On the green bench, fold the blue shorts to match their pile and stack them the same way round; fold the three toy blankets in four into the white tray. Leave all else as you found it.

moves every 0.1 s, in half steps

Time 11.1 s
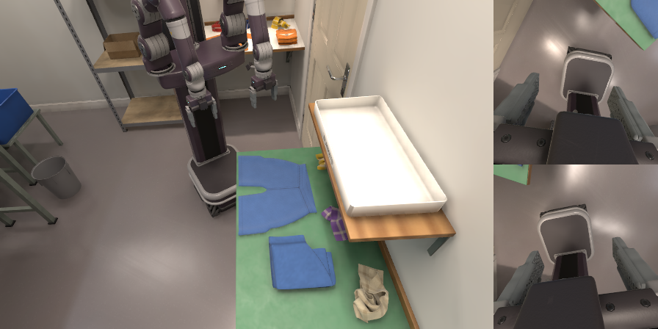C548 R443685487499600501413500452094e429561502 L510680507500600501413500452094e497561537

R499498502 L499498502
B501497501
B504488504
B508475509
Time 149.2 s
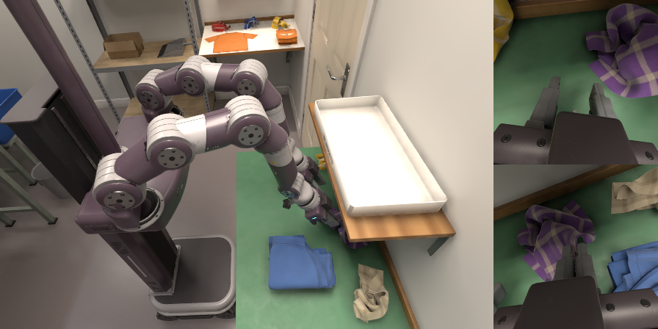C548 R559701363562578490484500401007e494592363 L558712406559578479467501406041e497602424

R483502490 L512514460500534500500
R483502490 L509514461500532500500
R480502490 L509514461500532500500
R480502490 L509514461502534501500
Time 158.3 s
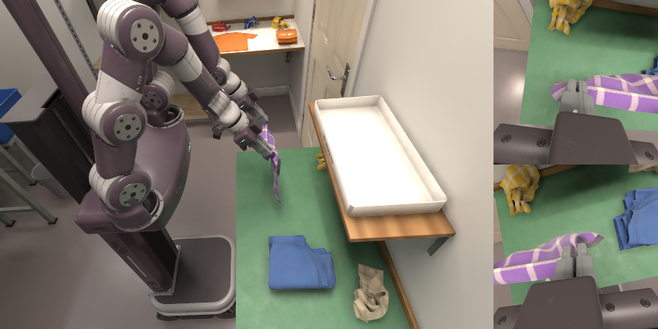C548 R508652398557582497495501400008e448546373 L507652438557582496494499400002e443543441

hold
hold
hold
hold
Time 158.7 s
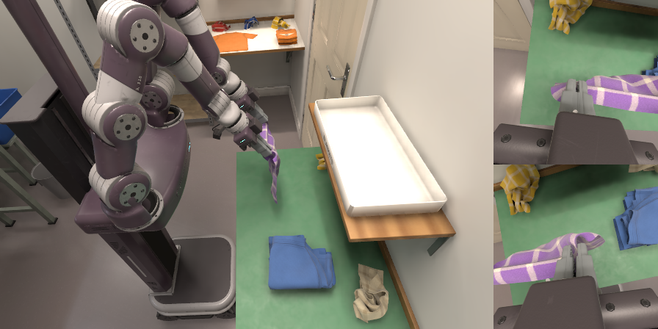C548 R508652398557582497495501400008e448546373 L507652438557582496494499400002e443543441

hold
hold
hold
hold
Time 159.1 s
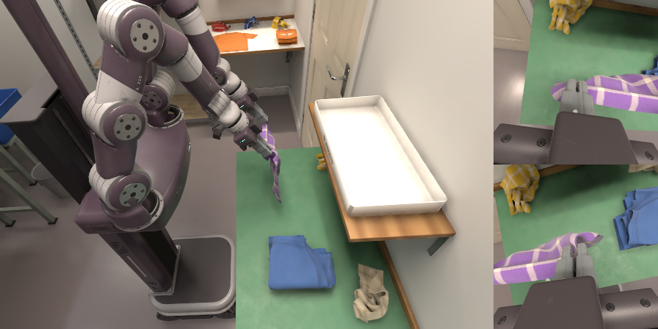C548 R508652398557582497495501400008e448546373 L507652438557582496494499400002e443543441

hold
hold
hold
hold
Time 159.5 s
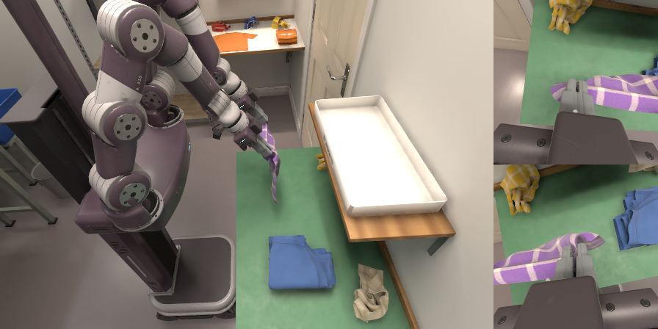C548 R508652398557582497495501400008e448546373 L507652438557582496494499400002e443543441

hold
hold
hold
hold
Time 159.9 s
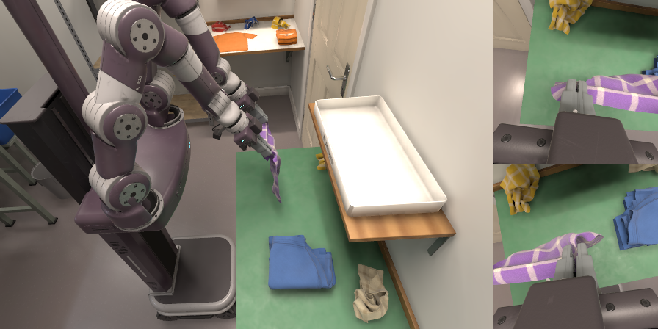C548 R508652398557582497495501400008e448546373 L507652438557582496494499400002e443543441

hold
hold
hold
hold
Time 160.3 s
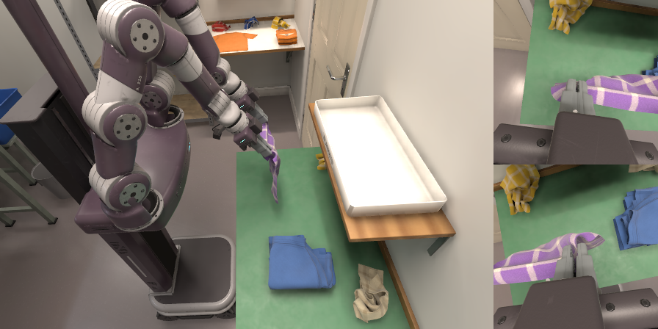C548 R508652398557582497495501400008e448546373 L507652438557582496494499400002e443543441

hold
hold
hold
hold
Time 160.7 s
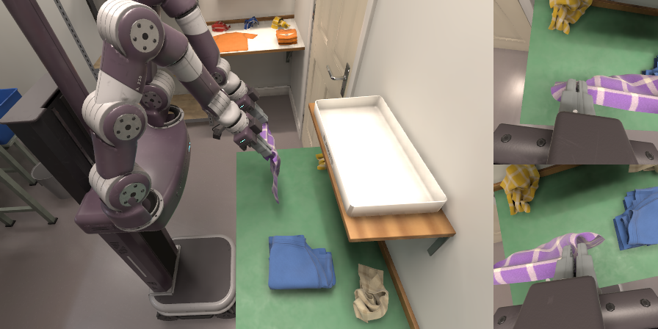C548 R508652398557582497495501400008e448546373 L507652438557582496494499400002e443543441

hold
hold
hold
hold
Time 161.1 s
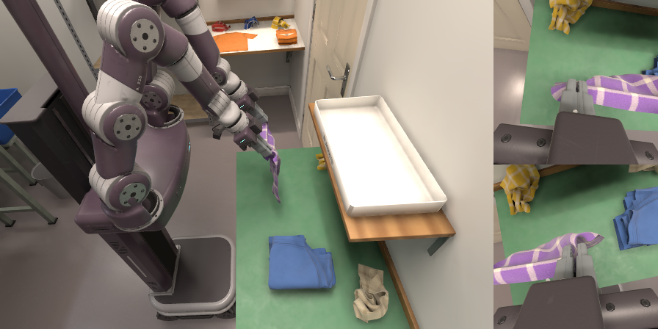C548 R508652398557582497495501400008e448546373 L507652438557582496494499400002e443543441

hold
hold
hold
hold
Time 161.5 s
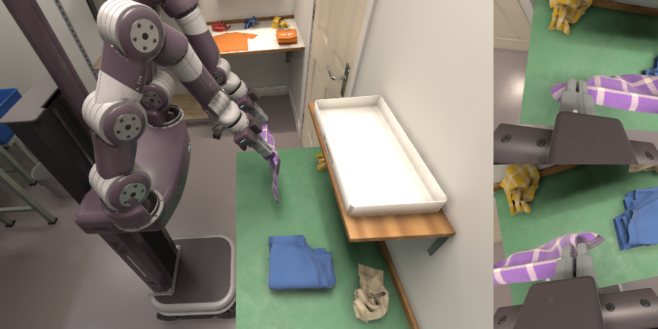C548 R508652398557582497495501400008e448546373 L507652438557582496494499400002e443543441

hold
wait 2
R484520495e503500502 L487516502e502512501
R470542499e513514529 L474538501e514522499
R469552501e519522539 L471546502
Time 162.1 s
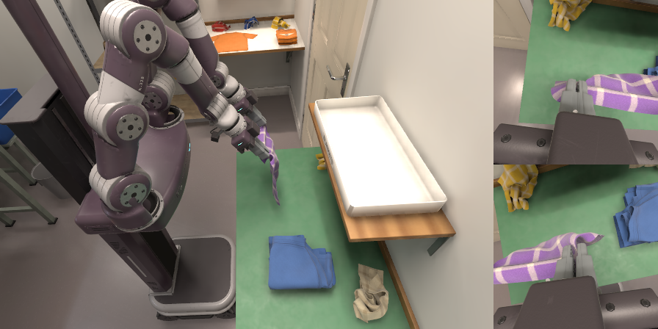C548 R506654398557582498495501400007e449547375 L505655438557582496495499400002e444545441

R478550501e520526537 L477546503
R484550500 L486548501
R491548499 L492546498
R497548498 L498544499
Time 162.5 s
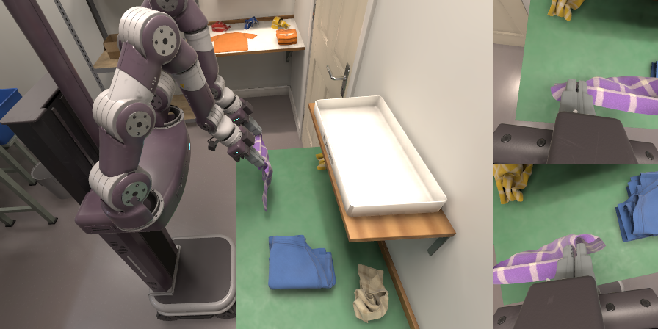C548 R502666399557582497494500400005e453553383 L501666438557582497495499400002e453551440

R504548498500500500495 L504544500
R515546498 L516544500
R525544496 L525544501
R531542495 L532540501
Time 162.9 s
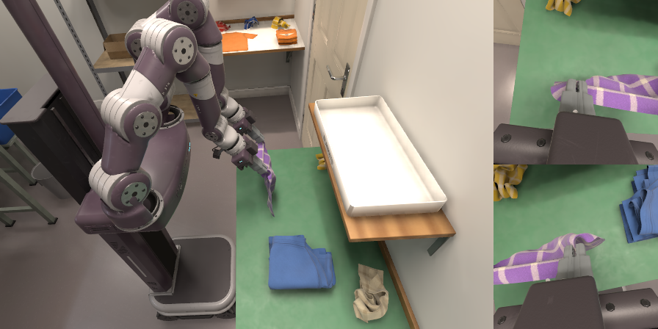C548 R505675399557582497494500400003e459561388 L504676438557582496495499400002e464559440

R534538494 L537534501
R538534495 L539530500
R540530496 L541526501
R540528496 L541526501
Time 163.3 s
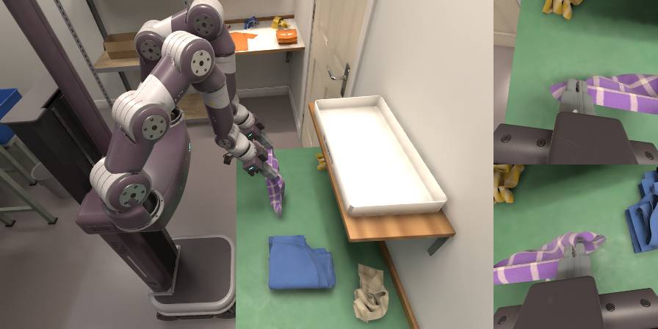C548 R513683399557582497494500400003e467568389 L512683438557582496495499400002e471566440

R541528497 L541526501
R541530497 L541528501
R540532496 L541528501
R538532495 L541530501
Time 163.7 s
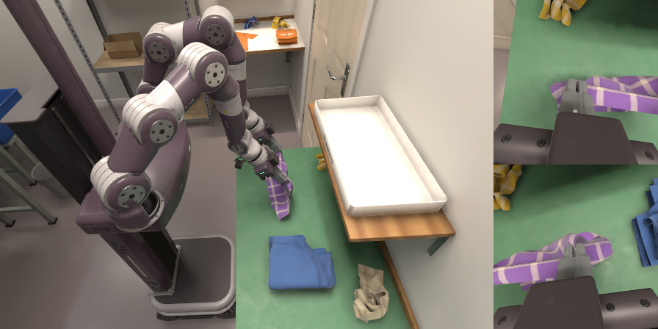C548 R521689400557582497494500400003e473575389 L521689438557582496495499400002e478573440

R537532496 L539530500
R537534496 L537530501
R535534495 L537530501
R535536495 L537532501
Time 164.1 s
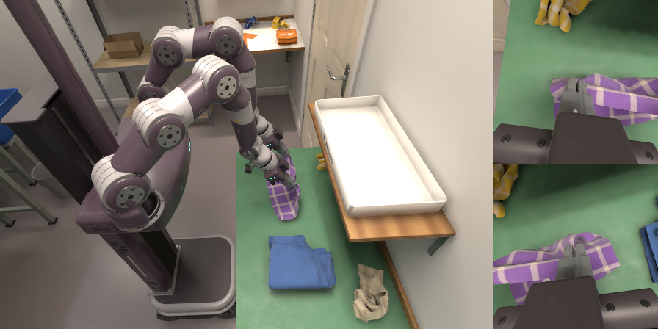C548 R529696400557582497494500400003e479582389 L529696438557582496495499400002e483580440

R534534494 L534530502
R522522494 L522518502
hold
hold
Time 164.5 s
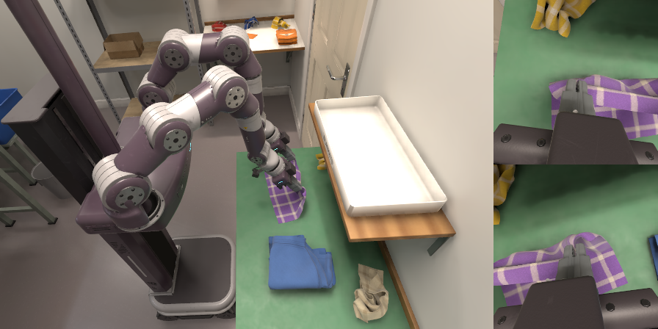C548 R534701400557582497494501400003e482587388 L533701439557582496494499400002e486585440

hold
hold
R497502493 L500500500
R491512492499498502500 L490510497502498501500
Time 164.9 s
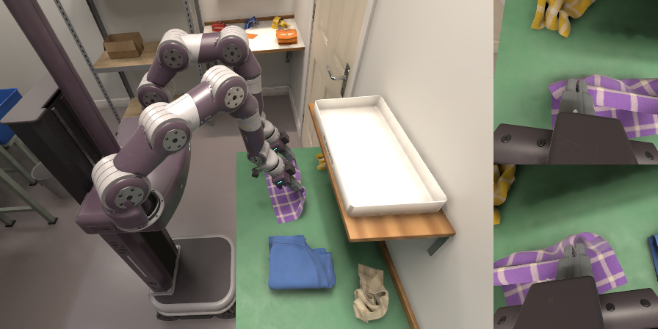C548 R534701400557582497494501400003e482587388 L533701439557582496494499400002e486585440

R481524489499496502500 L479522492502496501500
R476532486499496502500 L471528490502496501500
R477532484499496502500 L468530491500494500500
R479532485499496502500 L469528489500494500500
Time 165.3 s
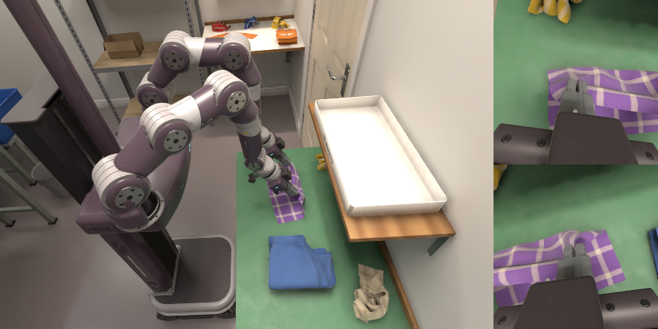C548 R530706398557582499497500400003e483591389 L528707437556583498497499400002e487590438

R478532487499496502500 L471528490502494501500
R476532486499496502500 L468530491502496501500
R476532486499496502500 L469530489502496501500
R479532485499496502500 L469530489502494501500
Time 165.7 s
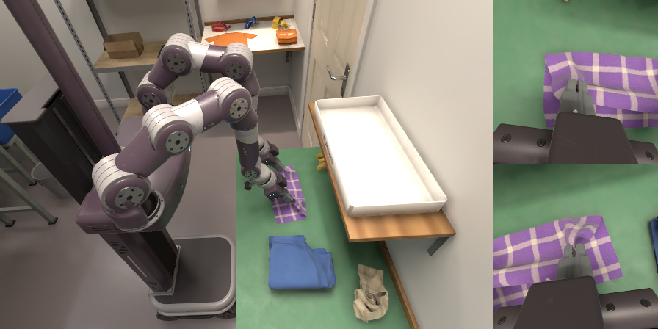C548 R526713396556583500500500400003e484596389 L522713435556583500500500400002e488596434

R479532485499496502500 L469530489499494502500
R478532487499496502500 L468530491499494502500
R478530487 L470528492
R485520491500498500500 L480518495502496501500
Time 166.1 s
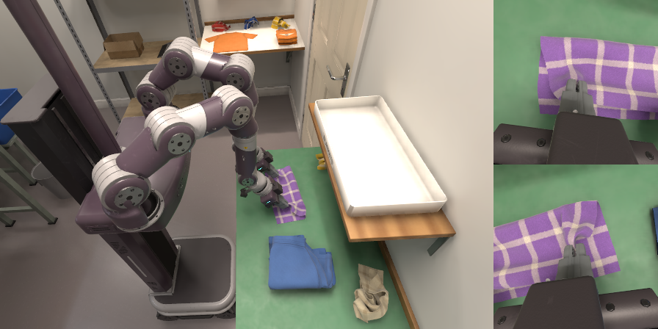C548 R522719394555584501503500400003e485602389 L516720432555584502504499400002e488602430

Re496508491
hold
hold
hold
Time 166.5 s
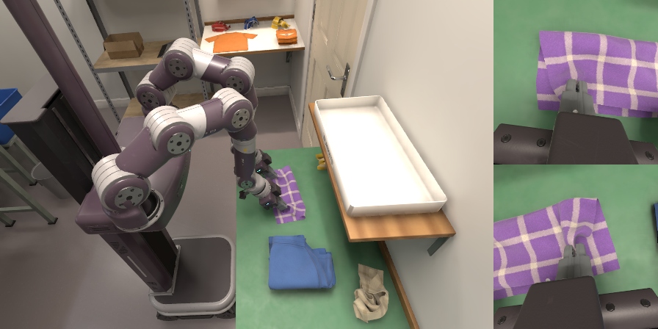C548 R521720393555584502503500400003e485603389 L515721432554584502505500400002e488603430

R490506497 L495504501
R482512499 L489510503
R479514499 L485512502
R480512498499500502510 L485512505501500498510
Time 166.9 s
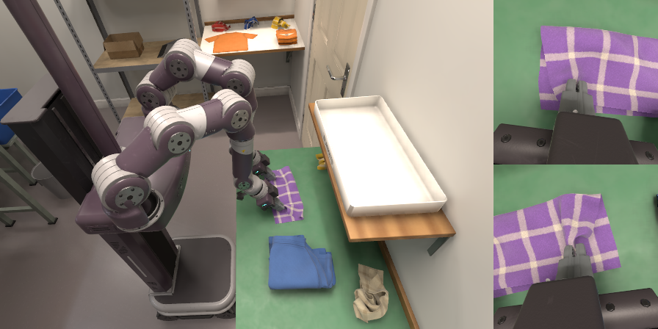C548 R519722394555584502503500400003e484604391 L513722433554584503505500400002e488605430

R488508493 L490506508
R494504490500500500512 L494502510500500500514
R499502486 L497498510
R499500486500500500511 L498498511500500500509
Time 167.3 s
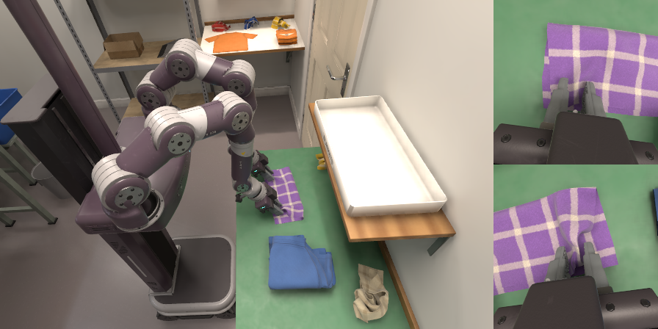C548 R517724392554584502503500400034e484606390 L512724435554584502505500400031e489606432

R501498487 L498498511
R501498487500500500510 L497498510500500500510
R501498487 L497498510
R501498487 L497498510
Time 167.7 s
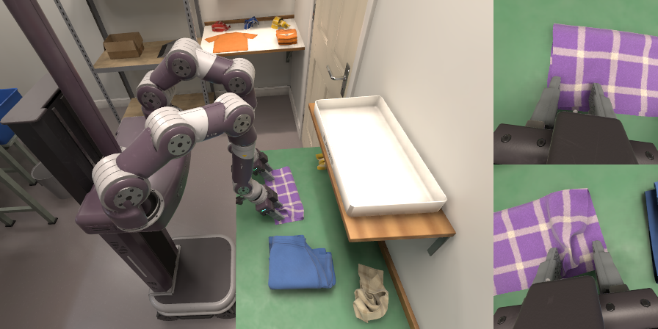C548 R518723389554584502503500400045e485605388 L512724437554584502505499400040e489606434

hold
hold
hold
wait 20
R493470496 L501476494501498503503
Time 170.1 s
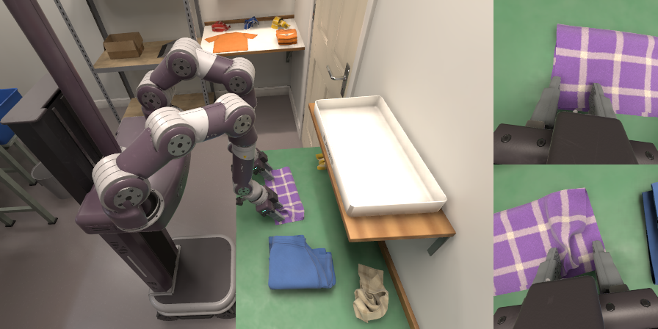C548 R518723389554584502503500400045e486605387 L511724438554584502505499400041e489606435

R487440490 L502456489500498507505
R484430484499500497500 L503458483501496510500
R484436479 L504478477500496512503
R486442473500502496500 L510492471498494511500
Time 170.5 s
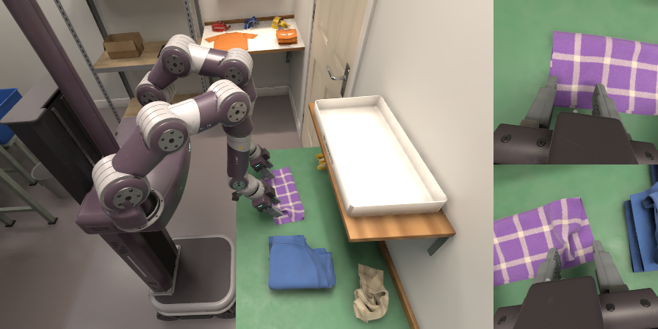C548 R516713387555583502503500400045e483594385 L512717435550587504507500400049e488597431

R488444465500502496500 L515496467498494511500
R489446456499502495500 L518498462498496511500
R488448449499502495500 L522496455498496511505
R487452439499502495500 L526496448498494511500
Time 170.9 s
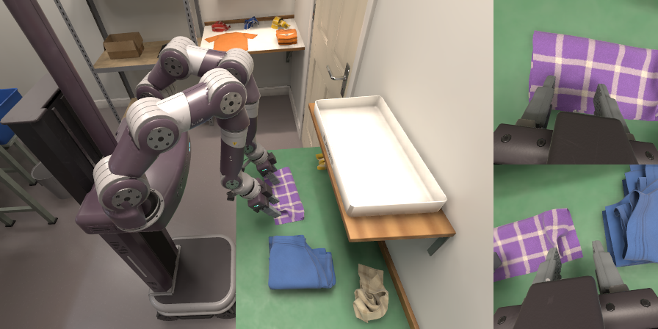C548 R513700378558581501502500400045e482584378 L516717427542591505511500401054e487595425

R487456432500502496500 L527498442498494511500
R488460426501502494500 L532498438498496511500
R490466427500502493500 L532498438499496509500
R493478449 L521498457499498506500
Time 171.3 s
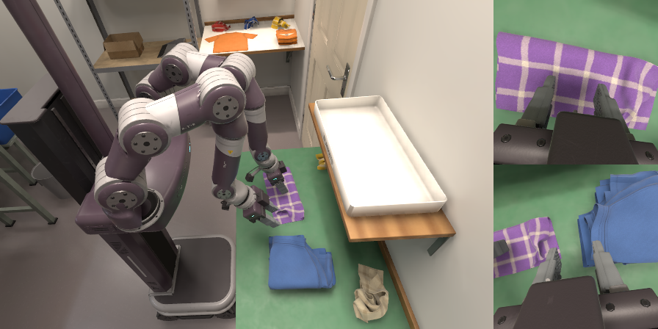C548 R511692364561579501502501400045e483577365 L523717415535594506515501401054e488595416

L507498483499500502503
L500498500498500499500
hold
hold
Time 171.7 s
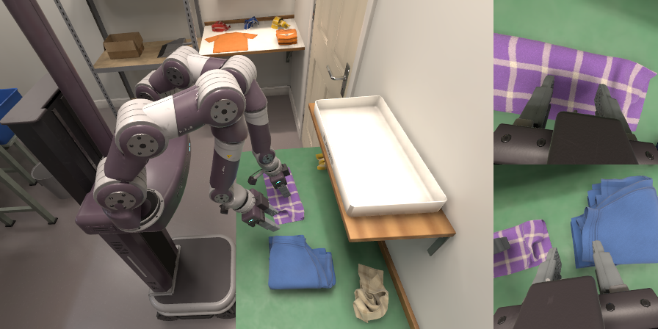C548 R511691361562579501501500400045e483577363 L524717413534594505515500401057e489595415

hold
hold
hold
hold
L498498503
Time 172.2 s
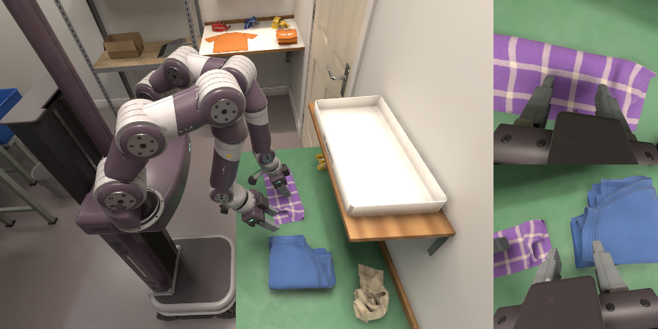C548 R511691361562579501501500400045e483577363 L524717413534594505515500401057e489595415

hold
hold
hold
L497518498
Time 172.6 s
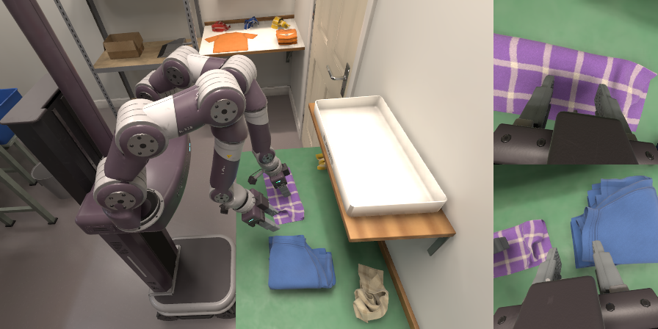C548 R511691361562579501501500400045e483577363 L524717413534594505515500401057e489595415

L497536498
L496538500
L498526499
L498516499
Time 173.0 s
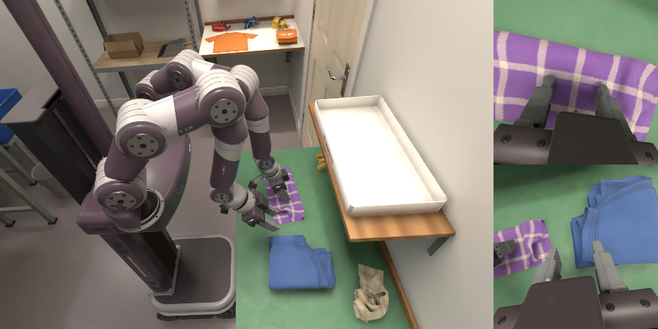C548 R511691361562579501501500400045e483577363 L524724413534594505515500401057e490601415

L497510501
hold
hold
hold
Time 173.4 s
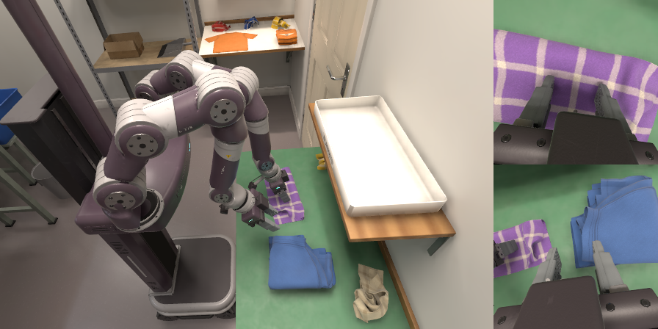C548 R511691361562579501501500400045e483577363 L524725412534594505515500401056e490603414

L499502502500500500490
L499502502500500500490
hold
hold
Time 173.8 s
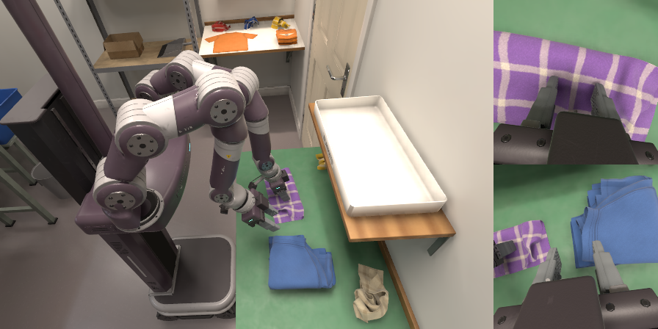C548 R511691361562579501501500400045e483577363 L524725413534594506515500401047e490603414

L498502499500500500494
hold
hold
hold
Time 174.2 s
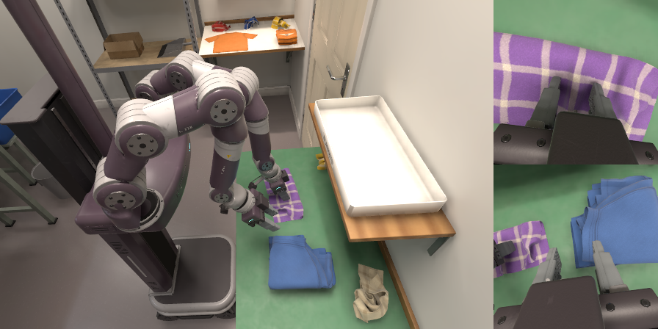C548 R511691361562579501501500400045e483577363 L524725412534594506515501401041e490603414

L497502501500500500493
hold
hold
hold
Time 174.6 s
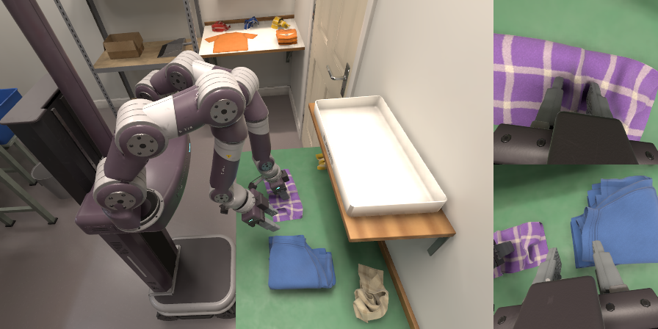C548 R511691361562579501501500400045e483577363 L524725412534594506515501401034e490603414

L497502501499500502493
hold
hold
hold
